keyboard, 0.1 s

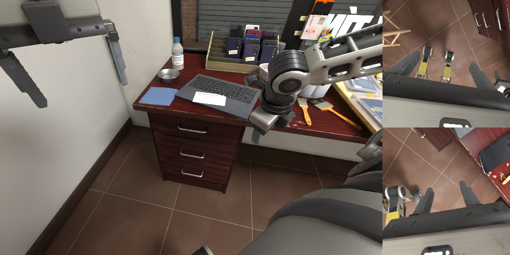R 205 341 337, 15 96 23, 73 -26 63, 58. L -171 139 239, 0 100 0, 85 0 53, 110. Camera 580, 0 69 72, 100 0 0

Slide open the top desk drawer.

R> a3 f21 w4 i2 q1 l1
